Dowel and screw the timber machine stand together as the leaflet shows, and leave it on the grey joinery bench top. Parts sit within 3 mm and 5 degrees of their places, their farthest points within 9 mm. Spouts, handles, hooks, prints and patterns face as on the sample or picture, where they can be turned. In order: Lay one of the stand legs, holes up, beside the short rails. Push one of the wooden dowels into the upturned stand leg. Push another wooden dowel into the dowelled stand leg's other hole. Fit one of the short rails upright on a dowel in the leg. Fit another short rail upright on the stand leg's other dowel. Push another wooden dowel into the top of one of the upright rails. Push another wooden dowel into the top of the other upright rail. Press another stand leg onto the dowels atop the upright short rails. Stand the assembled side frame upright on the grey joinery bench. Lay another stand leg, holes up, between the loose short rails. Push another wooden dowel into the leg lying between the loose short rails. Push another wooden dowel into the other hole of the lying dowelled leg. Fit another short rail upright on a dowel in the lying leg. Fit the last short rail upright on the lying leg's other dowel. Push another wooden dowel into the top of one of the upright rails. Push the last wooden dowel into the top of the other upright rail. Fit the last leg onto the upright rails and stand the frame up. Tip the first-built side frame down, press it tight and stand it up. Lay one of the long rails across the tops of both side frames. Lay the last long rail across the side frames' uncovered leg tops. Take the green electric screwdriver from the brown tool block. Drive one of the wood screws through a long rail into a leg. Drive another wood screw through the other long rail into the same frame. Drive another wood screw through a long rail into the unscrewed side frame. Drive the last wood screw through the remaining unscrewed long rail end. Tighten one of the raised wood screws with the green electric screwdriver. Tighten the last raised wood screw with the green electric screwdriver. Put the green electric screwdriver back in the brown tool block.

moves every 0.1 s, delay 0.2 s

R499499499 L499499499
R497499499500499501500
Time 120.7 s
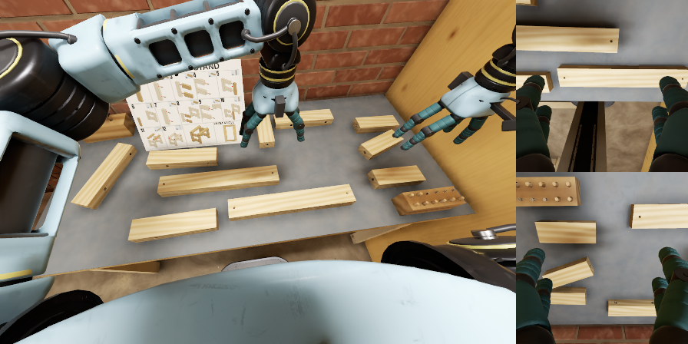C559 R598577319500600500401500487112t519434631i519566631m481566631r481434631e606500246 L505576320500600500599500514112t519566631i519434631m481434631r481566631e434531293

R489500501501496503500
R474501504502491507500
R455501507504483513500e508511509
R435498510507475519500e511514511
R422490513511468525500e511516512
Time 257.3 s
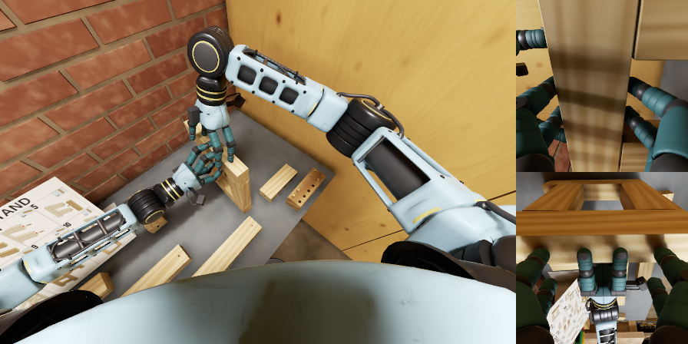C559 R467591323480597483567501426105t518439631i519561630m481560631r481440631e547562310 L468605324573499568500600501058t518529630i519455631m481455631r481529631e381584232

Li500524498r500493498
Lt500498499m500524498
R502511500t501500501i500502501m500503500r500497500
R502506500 Li500525498
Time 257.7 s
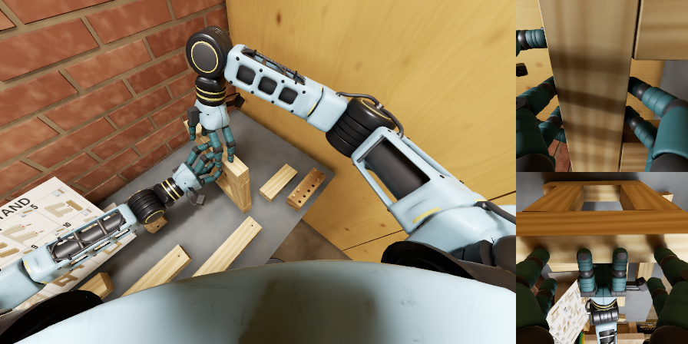C559 R467591323481597483567500426105t518439630i519561630m481560631r481440631e547562310 L469605324573499568500600501058t518529630i519455631m481455631r481529631e381584232

R502499500t501499502i500503502 Lt500496500i500527497m500527497r500490498
R501488500i500503501 Lt500494499i500530496m500530496r500488497
R501477500 Li500531496r500487497
R504467499499502501500t500499500e501479504 Lt500496499i500529496m500529496r500489497
R509464498499505500500t499503499i500496499m500494500r500506500e509472505 Lt500497500i500527497m500527497r500491498
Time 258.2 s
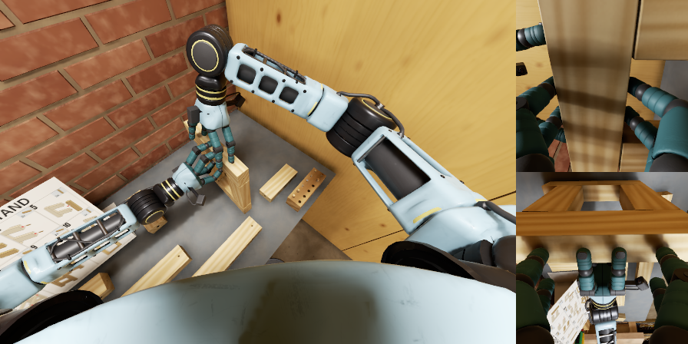C559 R467589322480596482567500426110t519438632i519564632m481563631r481437631e546560310 L468605324573499568500600501057t518528630i519455631m481455631r481528630e381584231

R521467497499511499500t499509499i500490499m500488500r500512500e522475505 Lt500498499i500526497m500526497r500492498
R533474495499516499500t500509499i500490499r500512500e535479504 Lt500498500i500525498m500525498r500493499
R544486494498520499500t500510500i500490500m500489500r500512500e547490501 Lt500498500m500524498
R550498494498521498500t500511500i500489500m500489500r500512500e551498498 Li500526498m500525498
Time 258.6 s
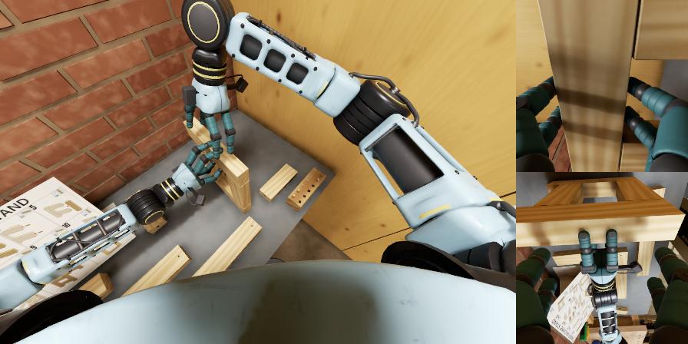C559 R469578322479596483563500422102t519441632i519560632m481558632r481442631e550553311 L469605324573499568501600501058t518529630i519455631m481455631r481528630e381584231

R551509494498522498500t500511500i500489500m500489500r500512500 Lt500497499i500526497m500526497r500491498
R550517495498522497500t500510500i500490500m500489500r500511500 L500507499
R548523496497522497500t500509500i500490500m500496500r500505500 L500499498t500498500i500525498m500525498r500492499
R546528497497522497500t500504500i500496500m500496500r500505500 L501491498
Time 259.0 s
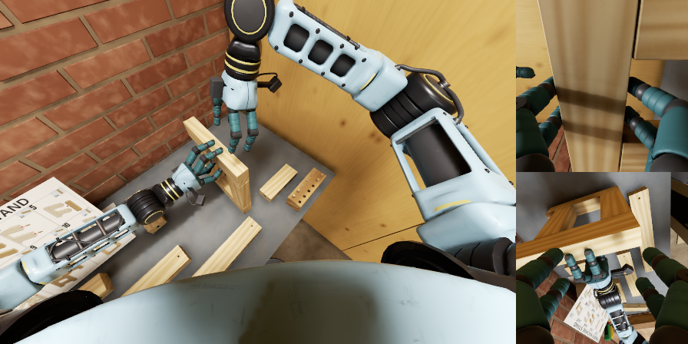C559 R487575320476596488539498408073t519456631i519546632m481543631r481458631e571552310 L468604324573499568500600501058t518529630i519455631m481455631r481528631e381583231

R543532497498522497500t500504500i500496500m500496500 L501483499t500497500i500525498r500491498
R541534497498522497500t500500499i500500499m500499500r500501500 L501478499t500491498m500522497r500484496
R539536496498522497500t500509498i500486498m500487498r500513498 L501471499t500483496i500525495m500525495r500473493
R538537496498522497500t500501500i500497500m500498500r500501500 L501464499500500499500t500471493i500536489m500535489r500457485
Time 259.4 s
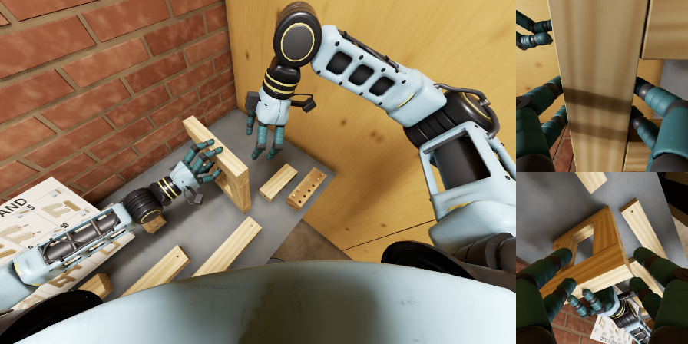C559 R502585318476597492513495401060t519463631i519540632m481538632r481463631e587557303 L468601323573501568499600499057t518537631i519464631m481464631r481537631e380581229

R535539496498521496500r500499500 L500456502496499496500t500466490i500543484m500542484r500451480
R533541497498521496500m500504500 L498449508491497491500t500467490i500542484m500541484
R531543498497521496500i500502500 L496448516487495488500t500469491i500539486m500539486r500455482
R529543498498521495500 L493452524485494486500t500471492i500537487m500537487r500457484
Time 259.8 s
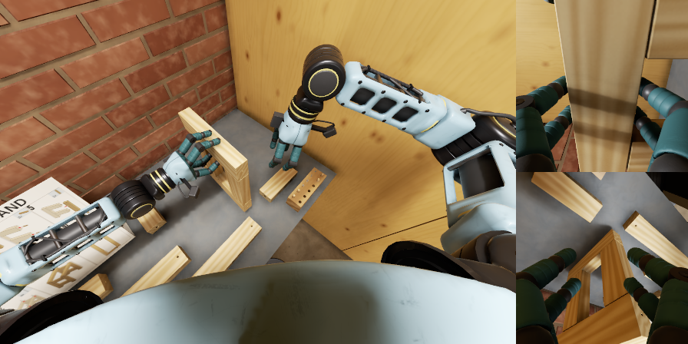C559 R514596318478597495489493401052t519466631i519534631m481534631r481467631e596560296 L468591324573502569500600498056t518537631i519465631m481465631r481537631e378579229

R525538498498518496500 L490462533484493485500t500473493i500535489m500535489r500459486
R519530498499513497500 L488472541484492484500t501474494i500533490m500533490r500461487
R512519498499507498500 L486485546485492484500m500532491r500462488
L484496548485492483500t501475494i500532491
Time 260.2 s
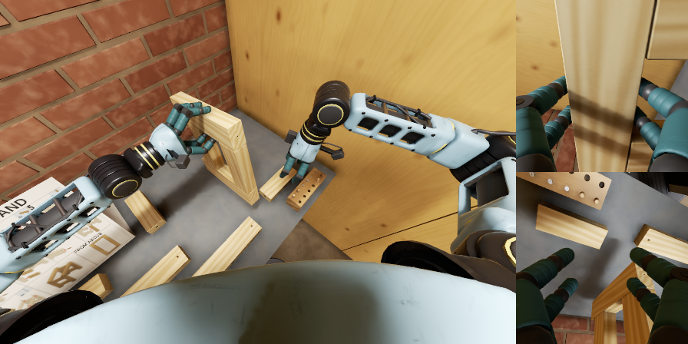C559 R524612318482598498462491408055t519464631i519536631m481536631r481464631e605564287 L465574334568504573518596478056t518537630i519465631m481465631r481537631e380582236

L483507547486492483500
L482514545486491482500
L482521542486491482500t500474494r500461487
L481525539486491481500i500533490m500533490
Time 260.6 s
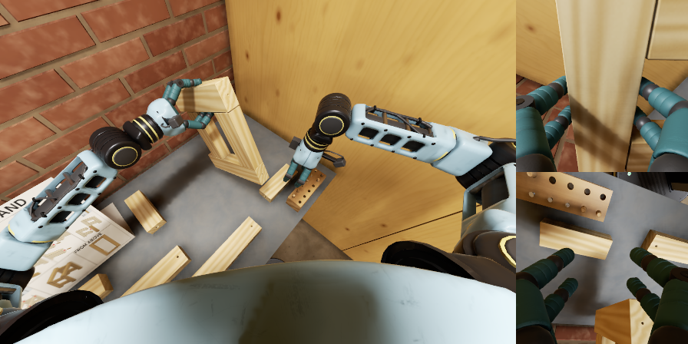C559 R527616317483599498459491409055t519464631i519536631m481536631r481464631e605564286 L459573351562505579538585464056t519537630i519465631m481465631r481537631e386587245

L481529536487492480500
L480532534488492480500
L480535531488492479500e516505514
L480536529488492479500
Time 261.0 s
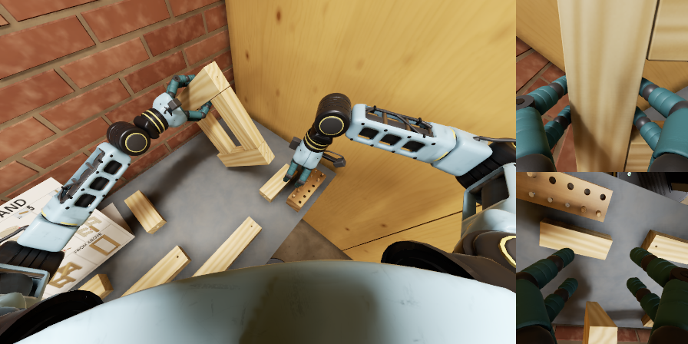C559 R527616317483599498459491409055t519464631i519536631m481536631r481464631e605564286 L453582365555505583559569457056t518537630i519465631m481464631r481536631e391590250

L480537526488492478500
L480539524489492478500
L481541522489493477500
L482543519490493476500
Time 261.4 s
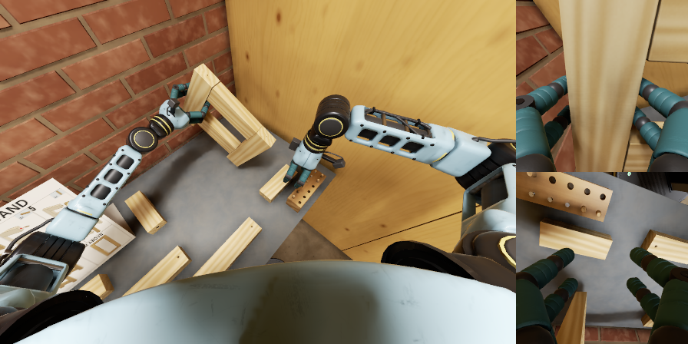C559 R527617317483599497459491409055t519464631i519536631m481536631r481464631e605565286 L446596376549504587576547455056t518537630i519465631m481463631r481536631e400596254

L484544516490494476500m500536489
L485544513490494476500t501473493m500539489
L489541509491495478500t501472493i500534489m500540488r500463487
L493535505492496482500
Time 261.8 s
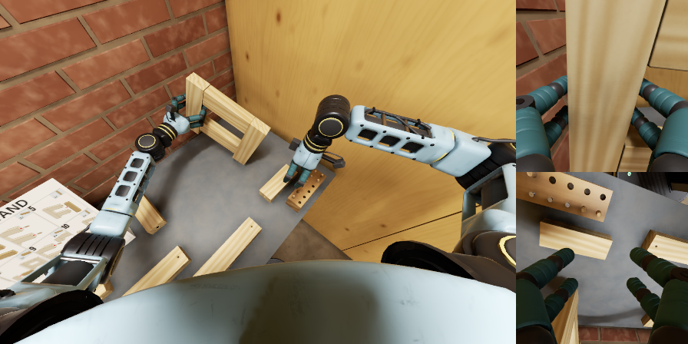C559 R527617317483599497459491409055t519464631i519536631m481536631r481464631e605565286 L440608383544502590587526457056t518537630i519465631m481461631r481534631e413603256

L497523501494498488500
hold
hold
hold
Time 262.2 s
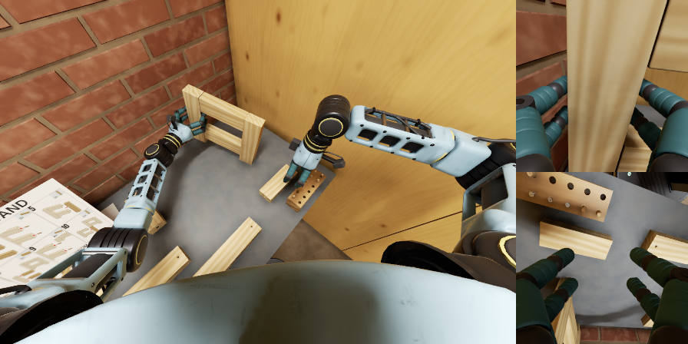C559 R527617317483599497459491409055t519464631i519536631m481536631r481464631e605565286 L437622386540501592591505460056t517537630i519465631m481461631r481533631e422604260

hold
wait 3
R499499498 Lt501473493i499533490r500464488
hold
hold
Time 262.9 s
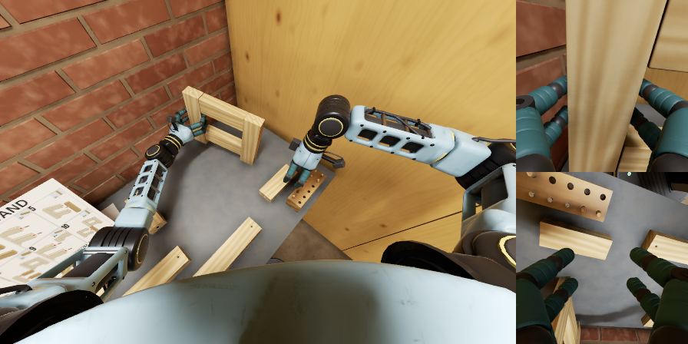C559 R527617317483599497459491409055t519464631i519536631m481536631r481464631e605565286 L437622386540501592592504460056t517537630i519465631m481461631r481533631e422604260

Li499533490m499539489r499465488
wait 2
L505498496499499496500
L510498495
L514498493499499495500
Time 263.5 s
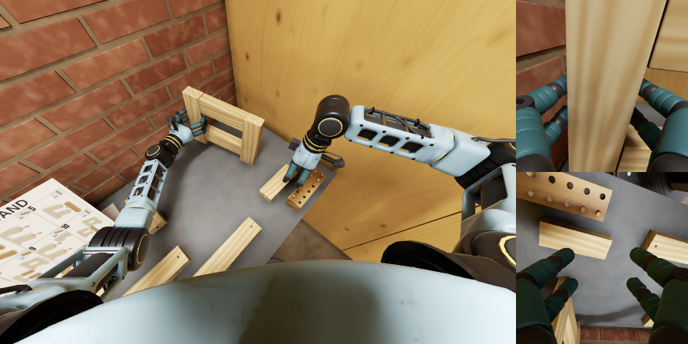C559 R526617317483599497459491409055t519464631i519536631m481536631r481464631e605565286 L437622386540501592592504460056t517537630i519464631m481460631r481533631e422604260

L514498493t501474494i499532491m499539490r499466489
L510500494499500494500
L506501496499500494500
L501503498498500494500i499533490m499540488r499466488
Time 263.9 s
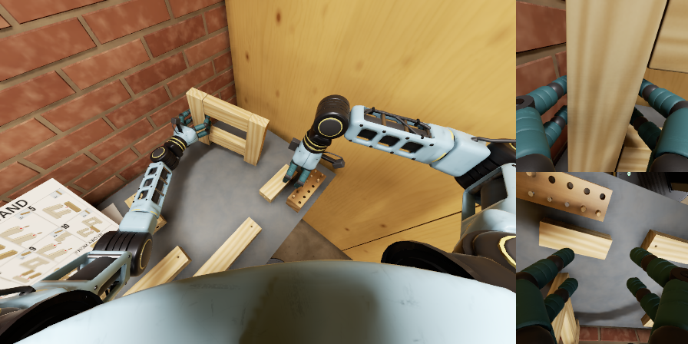C559 R526617317483599497459491409055t519464631i519536631m481536631r481464631e605565286 L442623384539501592592502461056t517537630i519464631m481460631r481533631e424606258

L498505499
L496506500498500495500
L495508501t501473493i499534490m499541488r499465488
L494508501i499533490m499540489r499466488
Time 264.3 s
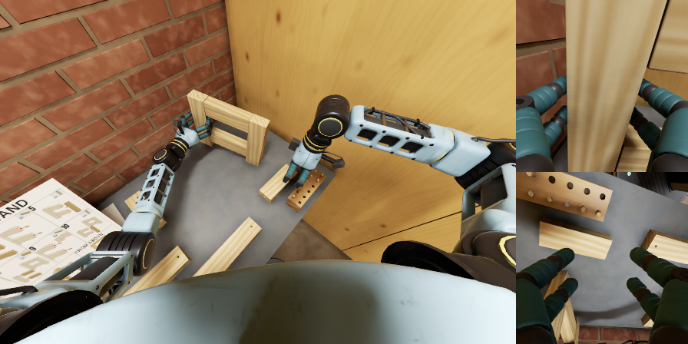C559 R526617317483599497459491409055t519464631i519536631m481536631r481464631e605565286 L442625384539500592592499461056t517536630i519464631m481460631r481533631e426606259

L494509501
L494509501
L494510501500500499500i499534490m499540489r499465488
L494509501
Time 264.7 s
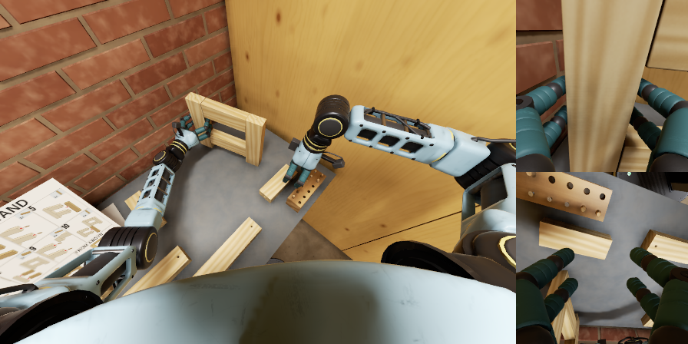C559 R526617317483599498459491409055t519464631i519536631m481536631r481464631e605565286 L439629385539500592592497461056t518535630i519463631m481460631r481533631e427604262

L495509500501500503500t501481496i499527494m499530494r499473493
L496506500t500494499i500510499m500510499r500491498
Lt500502500i500499500m500499500r500501500
Lt499504500i500498500m500496500r500502500
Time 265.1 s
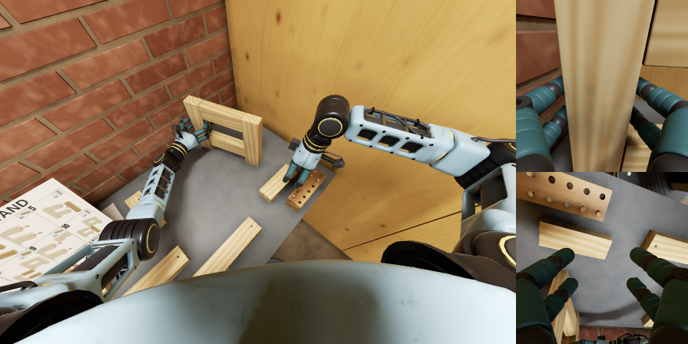C559 R526617317483599498459491409055t519464631i519536631m481536631r481464631e605565286 L438632386539500592592498461057t519535630i519461631m481460631r481534631e428602266

Lt499505500i500496500m500494500r500504500
Lt500512501i500490500m500488500r500513500
Lt500510501i500492500m500493500r500515500
L500499498t500506501i500495500m500498500r500510500
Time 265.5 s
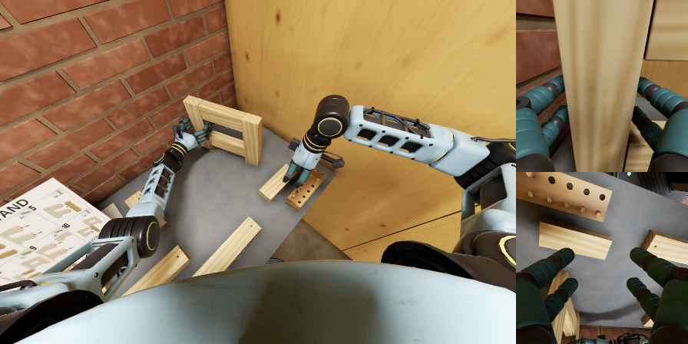C559 R526617317483599497459491409055t519464631i519536631m481536631r481464631e605565287 L437633386539500592592499461065t518539630i519459631m481456631r481538631e428602266

Lt500501500i500499500r500503500
Lr500499500
hold
hold
hold
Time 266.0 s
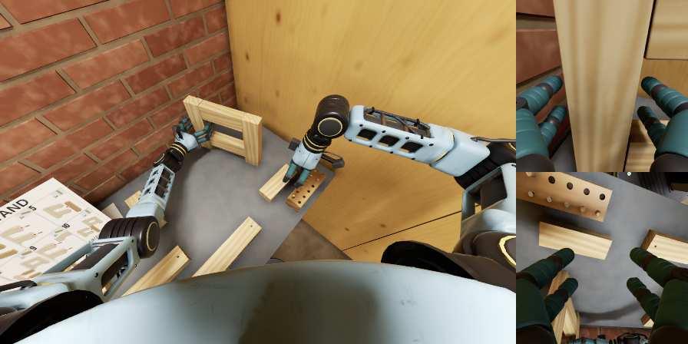C559 R526617317483599498459491409055t519464631i519536631m481536631r481464631e605565286 L437633386539500592592499461079t518547631i519452631m481452631r481548631e428602266

hold
hold
L499498498
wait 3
L495499488
L490499477e489515473
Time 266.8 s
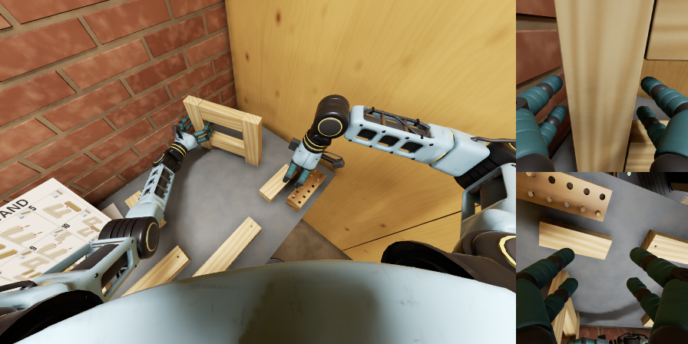C559 R526617317483599498459491409055t519464631i519536631m481536631r481464631e605565287 L437632386539500592592499461079t518547631i519452631m481452631r481548631e428602266

L487499468e485518464
L488498468e486515467
L492499478e492508479
L496499489
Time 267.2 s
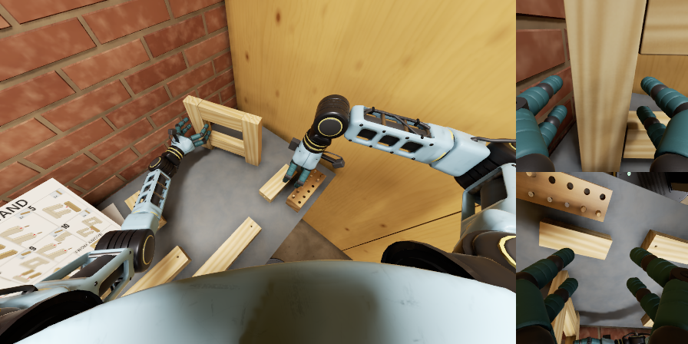C559 R526617317483599497459491409055t519464631i519536631m481536631r481464631e605565286 L434632379539501592592499461079t518547631i519452631m481452631r481548631e423607255

hold
hold
hold
L496494489t500501500
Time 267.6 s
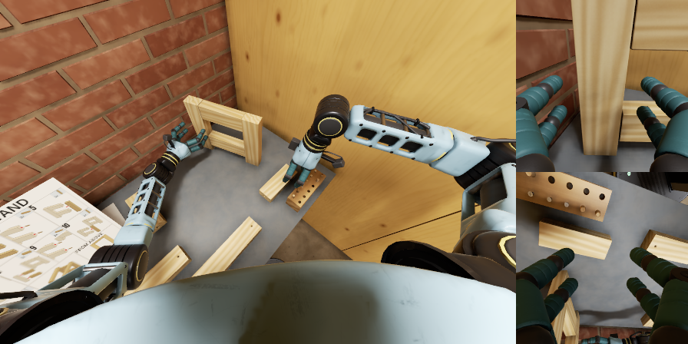C559 R526617318483599497459491409055t519464631i519536631m481536631r481464631e605565287 L432632375539501592592499461079t518547631i519452631m481452631r481548631e422608252

L492488477
L487481463
L485476454
L483473448
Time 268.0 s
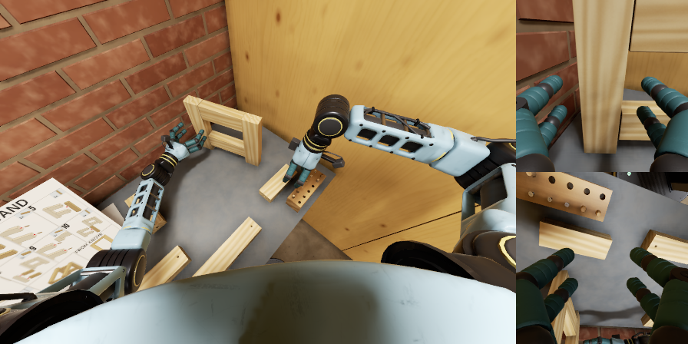C559 R526617317483599497459491409055t519464631i519536631m481536631r481464631e605565286 L431630371539501592592499461079t518548631i519452631m481452631r481548631e419610244

L482472446e472494445
L482472446e474489446
L483472446e477485447
L483472446e482483448
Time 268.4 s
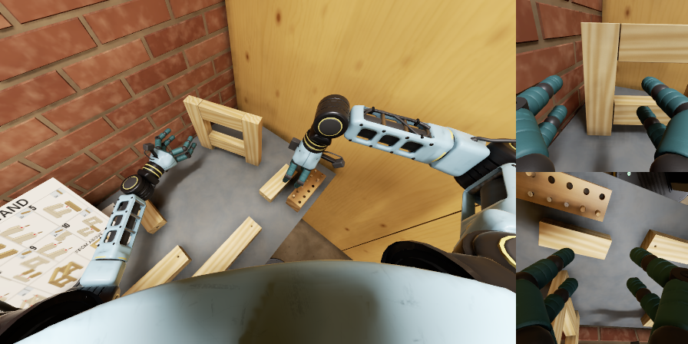C559 R526617318483599497459491409055t519464631i519536631m481536631r481464631e605565287 L425621353539501592592499461079t518548631i519452631m481452631r481548631e408608225

L483471446e488481448
L482472448e494480450
L483473450e499480453
L485478458e503483461
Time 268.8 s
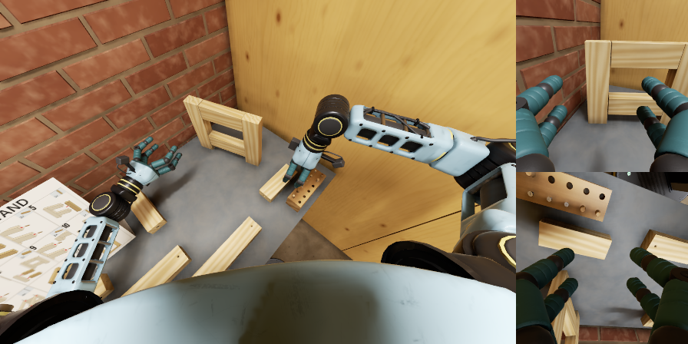C559 R526617318483599497459491409055t519464631i519536631m481536631r481464631e605565287 L419612335539501592592499461079t518548631i519452631m481452631r481548631e403601206

L489483467e505487471
L493489480e505493483
Le503498493
hold
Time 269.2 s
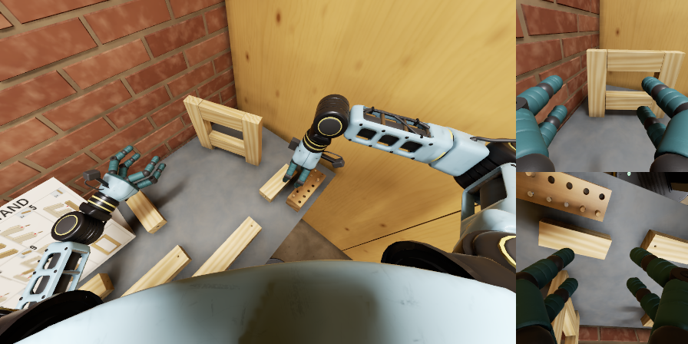C559 R526617318483599498459491409055t519464631i519536631m481536631r481464631e605565287 L414604321539501592592499461079t518548631i519452631m481452631r481548631e403596194

hold
hold
hold
hold
L500500499
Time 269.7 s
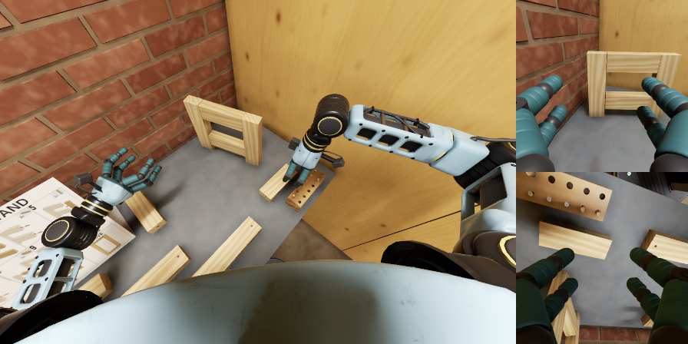C559 R526616318483599498459491409055t519464631i519536631m481536631r481464631e605565287 L413604320539500592592499461079t518548631i519452631m481452631r481548631e404596194

hold
hold
L501500499
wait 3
B497501504
B488504516
B475507534
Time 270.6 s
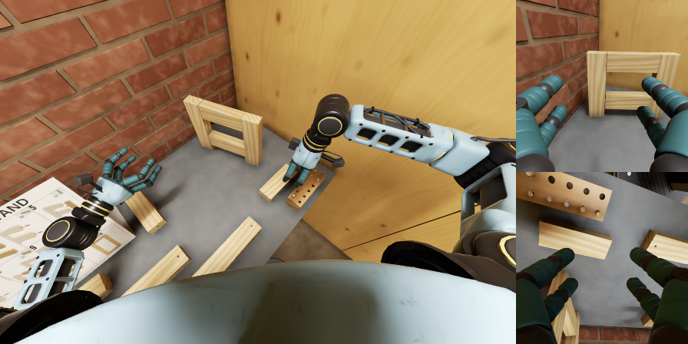C559 R526617318483599498459491409055t519464631i519536631m481536631r481464631e605565287 L414604320539500592592499461079t518548631i519452631m481452631r481548631e404596194

B463510550
B455511561
B451512567
L500500500 B451512568
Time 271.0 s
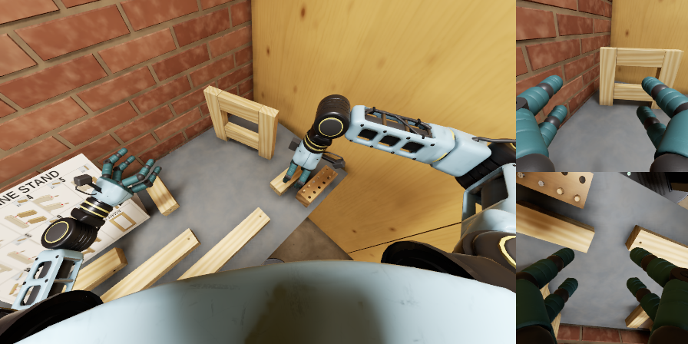C559 R526616317483599498459491409055t519464631i519536631m481536631r481464631e605565286 L414604319539500592592499461079t518548631i519452631m481452631r481548631e405596192

B455512562
B463510551
B474507536
B487504519
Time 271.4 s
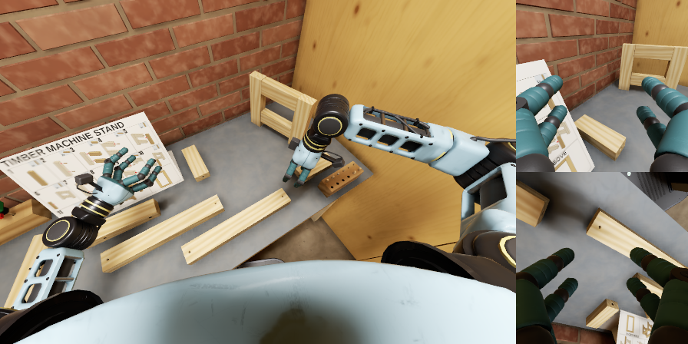C559 R526616318484599498459491409055t519464631i519536631m481536631r481464631e605565288 L414604320539500592592499461079t518548631i519452631m481452631r481548631e404596195

hold
hold
hold
hold
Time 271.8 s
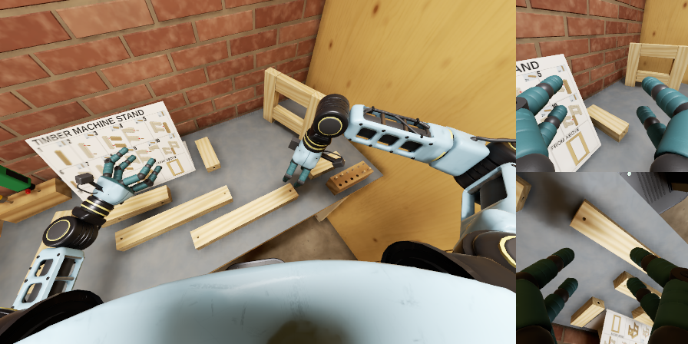C559 R526617318483599498459491409055t519464631i519536631m481536631r481464631e605565287 L414604320539500592592499461079t518548631i519452631m481452631r481548631e404596194

R500498496501500500500
hold
hold
hold
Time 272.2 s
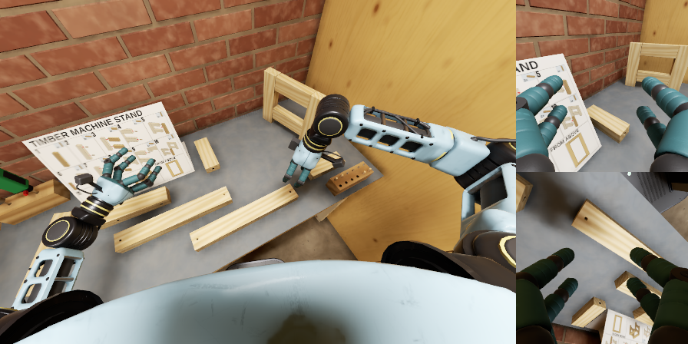C559 R526616318483599498459491409055t519464631i519536631m481536631r481464631e605565287 L414604320539500592592499461079t518548631i519452631m481452631r481548631e404596194

hold
hold
hold
L499488495497500503500
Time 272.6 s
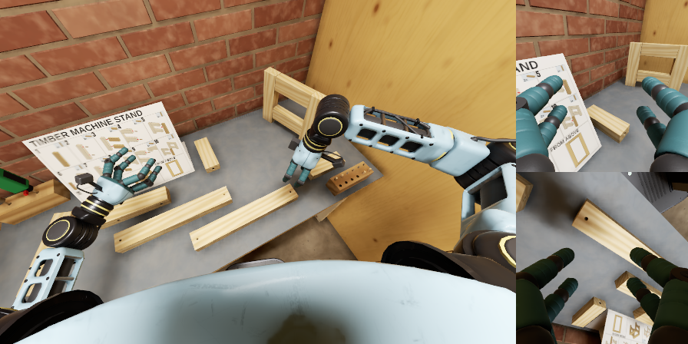C559 R526616318483599498459491409055t519464631i519536631m481536631r481464631e605565287 L413604320539501592592499461079t518548631i519452631m481452631r481548631e404596194

L497477490494501506500
L494471478490502509500
L491474466488503511500
L488484455485503512500e497454465
